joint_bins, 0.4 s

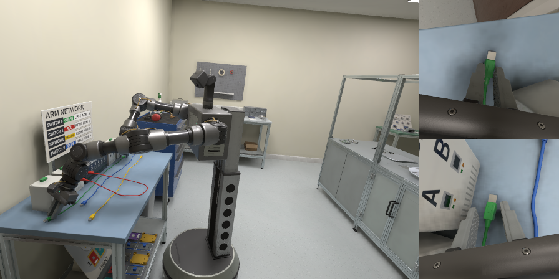R joints 103 10 -142 95 -76 -6 80, 552 -343 870, 15 -61 -77, -99 -8 -13, 32. L joints 89 17 -118 38 -53 1 -11, 785 350 872, 43 17 -89, 72 -65 23, 14. Torso joints 720. Base. Camera 441 1295 1476, -30 -92 -27, -95 29 9

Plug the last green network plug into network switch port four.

128 128 128 128 128 128 128 1 128 128 128 128 128 128 128 1 128 128 128 128
